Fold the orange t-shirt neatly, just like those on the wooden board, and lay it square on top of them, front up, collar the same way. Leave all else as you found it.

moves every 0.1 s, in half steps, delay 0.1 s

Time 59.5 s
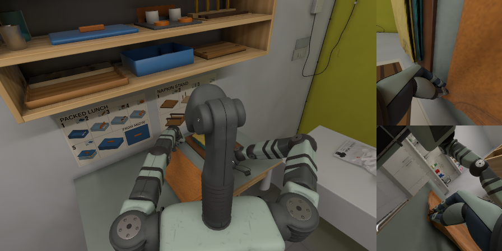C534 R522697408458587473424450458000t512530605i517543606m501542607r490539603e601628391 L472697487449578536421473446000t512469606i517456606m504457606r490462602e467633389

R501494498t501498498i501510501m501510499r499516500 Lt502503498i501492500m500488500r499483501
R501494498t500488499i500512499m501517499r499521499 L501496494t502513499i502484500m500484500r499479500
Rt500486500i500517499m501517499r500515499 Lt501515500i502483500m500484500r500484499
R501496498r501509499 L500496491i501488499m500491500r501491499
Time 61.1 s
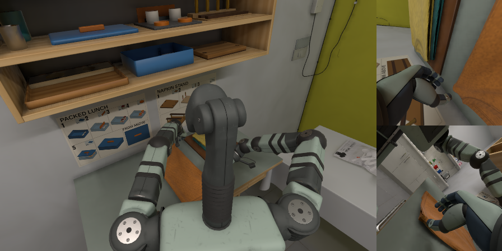C534 R527687412463590477418456463031t513518604i518561605m503561605r490561602e605619387 L476686485450581531425477438030t513482604i517439605m503439605r490439602e470619387

R497476507502514486500 L502474481502482490500
R497478507503516484500 L501478478502482490500
R494480508503514484500 L498482475503484488500
R492482509502514486500 L496486474504484491500
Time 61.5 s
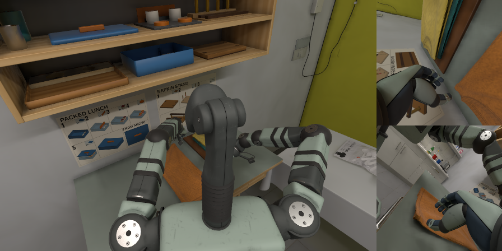C534 R527682414471594482410467473031t513518604i518561605m503561605r490561602e606613385 L477681481452584526433484428030t513482604i517439605m503439605r490439602e470610385

R490488507502512490500 L496492479503486493500
R494492504503506493500 L496496483501492494500
R497496503502502496500 L498498490499496497500
L497498497500498500500
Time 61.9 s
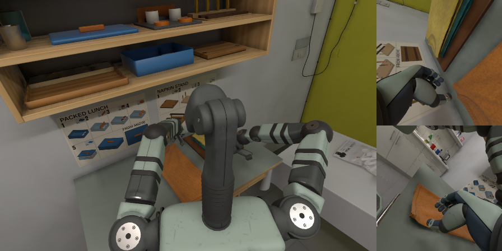C534 R526679416478596486405475480031t513518604i518561605m503561605r490561602e604608384 L476679477455586523439490421030t513482604i517439605m503439605r490439602e470604383

hold
R499498497500500500500
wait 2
L497498497
L495498496
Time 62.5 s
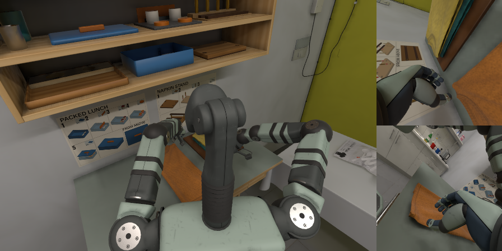C534 R526679417478596486405475480031t513518604i518561605m503561605r490561602e604608384 L476679476455586523440489421030t513482604i517439605m503439605r490439602e470604383

hold
hold
hold
B501498502
B502490509
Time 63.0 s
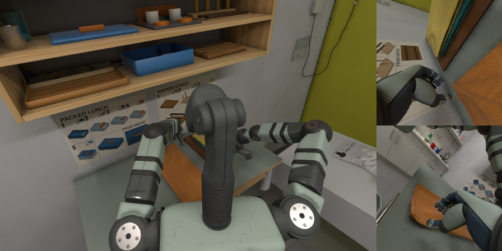C534 R526679417478596486405475480031t513518604i518561605m503561605r490561602e604608384 L476679476455586523440489421030t513482604i517439605m503439605r490439602e470604382

R499500497 B504480518
B507470527
B509461534
B511454541
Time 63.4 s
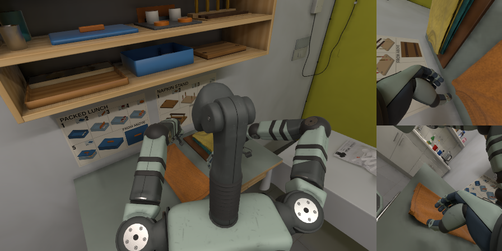C534 R527679419479597485406476475031t513518604i518561605m503561605r490561602e607608391 L474679476454586521444490418030t513482604i517439605m503439605r490439602e473604383

L503500499 B513448547
B514444551
B515442553
B516441554
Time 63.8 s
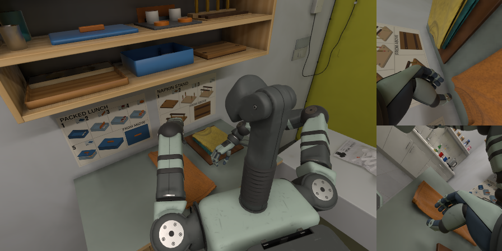C534 R533679428481596482411475462031t513518604i518561605m503561605r490561602e616608412 L472679478451586514456489411030t513482604i517439605m503439605r490439602e484604384

L499498497 B515442553
B514446549
B513450545
B511456540
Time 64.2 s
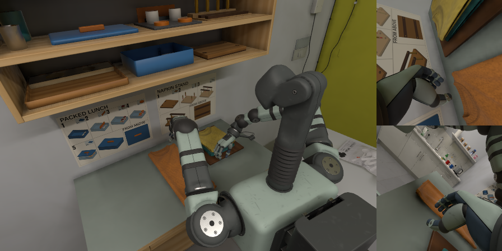C534 R537679440484596479418475448031t513518604i518561605m503561605r490561602e621608437 L469679478449586506471489405030t513482604i517439605m503439605r490439602e496604388

B508464533
B506473525
B504483516
B502493507
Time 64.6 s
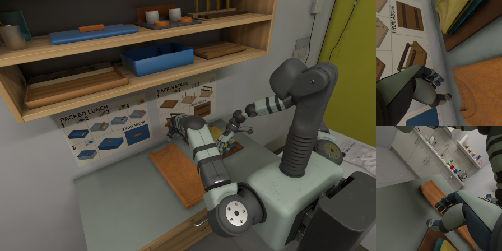C534 R538679447487596477424475440031t513518604i518561605m503561605r490561602e623608453 L467679479449586500481489402030t513482604i517439605m503439605r490439602e503603391

hold
hold
hold
hold
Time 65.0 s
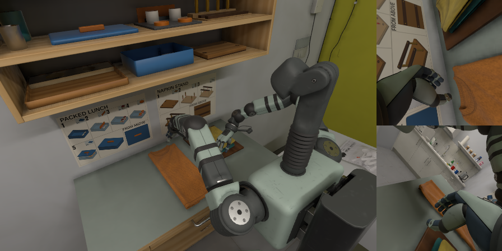C534 R538679447487597477425476439031t513518604i518561605m503561605r490561602e622608455 L466679478449586500483490402030t513482604i517439605m503439605r490439602e504603392

hold
hold
hold
R495498498501504498500t500498500i500502500m500502500r500502500 L499498488501498498500t500502500i500498500m500498500r500498500
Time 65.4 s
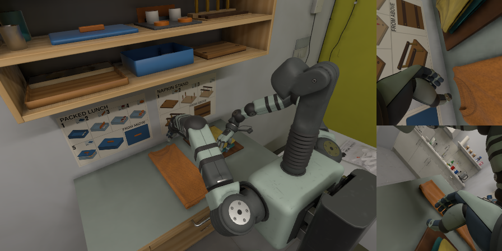C534 R538679448487596477425475439031t513518604i518561605m503561605r490561602e623608455 L467679478449586500482489402030t513482604i517439605m503439605r490439602e504604392

R489496500501510498500t500495500i500505500m500506500r500506500 L495498481502496496500t500505500i500495500m500495500r500494500
R483494499503514497500t500491500i500509500m500509500r500509500 L493496475502496495500t500509500i500492500m500492500r500491500
R478494499504518495500t500491500i500509500m500509500r500509500 L492496468502494490500t500509500i500492500m500491500r500491500
R473494501502524495500t500494500i500506500 L488496462503492488500m500494500
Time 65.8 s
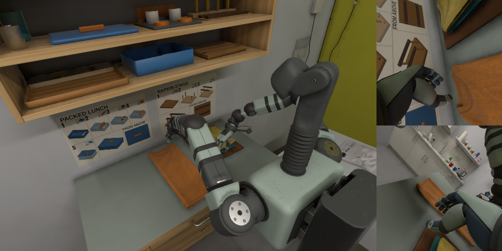C534 R536679448487597479420477444039t513514604i518565605m503566605r490566602e622608455 L466679475451587499484491402038t513486604i517435605m503435605r490434602e503601390

R469494502502528495500 L487498455501490487500i500497500
R465494500505530493500 L489496451502488486500
R463494499505534493500 L489496451505488485500
R463494499505534493500 L489498451505488485500
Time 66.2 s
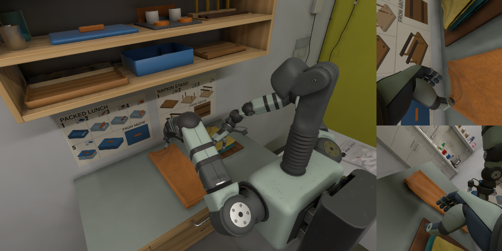C534 R529678449488598484410482461051t513508604i518571605m503571605r490572602e620606454 L464678466460592498491494401050t513492604i517429605m503429605r490429602e498595385

R464496502506534492500 L490498452503488484500
R462496501506534492500 L492496453503488484500
R463496499505534493500 L491498455503488484500
R464498497505534493500 L492498457503488484500
